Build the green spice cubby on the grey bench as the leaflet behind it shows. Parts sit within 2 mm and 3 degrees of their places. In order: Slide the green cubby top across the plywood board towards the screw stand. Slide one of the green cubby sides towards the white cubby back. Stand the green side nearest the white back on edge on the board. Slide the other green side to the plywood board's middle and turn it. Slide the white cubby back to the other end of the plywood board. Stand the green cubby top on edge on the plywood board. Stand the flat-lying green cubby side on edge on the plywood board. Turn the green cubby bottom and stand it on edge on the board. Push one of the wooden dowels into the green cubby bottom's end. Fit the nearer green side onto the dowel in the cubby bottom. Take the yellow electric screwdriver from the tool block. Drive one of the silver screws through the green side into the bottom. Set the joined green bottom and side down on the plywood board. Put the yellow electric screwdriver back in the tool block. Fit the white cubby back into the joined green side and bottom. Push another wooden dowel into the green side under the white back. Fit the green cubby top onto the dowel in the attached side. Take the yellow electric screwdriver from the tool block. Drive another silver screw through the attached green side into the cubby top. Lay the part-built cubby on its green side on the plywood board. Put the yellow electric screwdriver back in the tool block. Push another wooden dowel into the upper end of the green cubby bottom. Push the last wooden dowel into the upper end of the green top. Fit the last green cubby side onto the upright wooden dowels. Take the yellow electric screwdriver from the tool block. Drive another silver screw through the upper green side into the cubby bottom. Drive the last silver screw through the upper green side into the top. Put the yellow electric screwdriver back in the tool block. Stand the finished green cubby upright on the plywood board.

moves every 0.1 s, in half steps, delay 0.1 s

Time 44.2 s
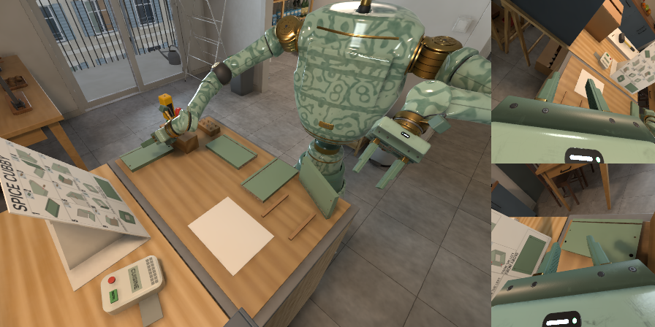C544 R402645437415552506524528593051e476599498 L571593339440560447421466550050e676567363

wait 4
R502498499
hold
hold
hold
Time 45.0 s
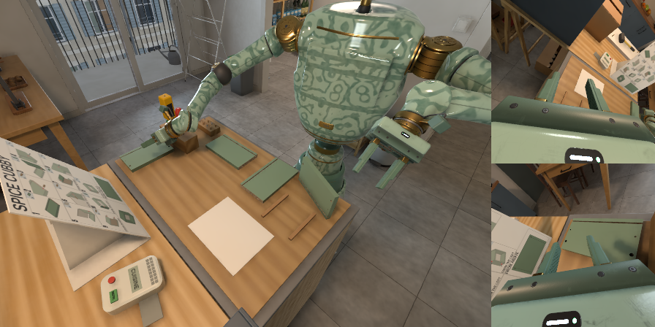C544 R402645437415552506523528593051e476599498 L571593339440561447421466550050e676567363

R496506502
R489516500
R478532501
R470544501500502500500
R467548500
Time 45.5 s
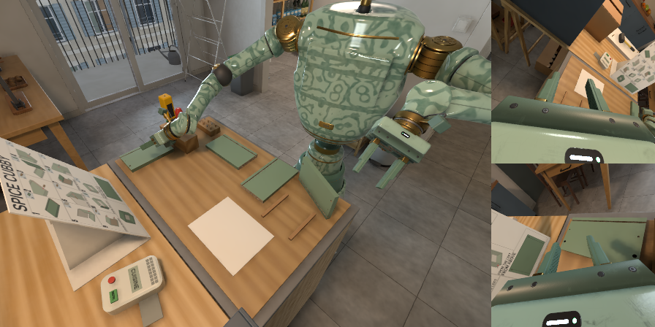C544 R400649437415552506524528593051e477600495 L571593339440560447421466550050e676567363

R471548500
R480542500
R489532500
R496522500
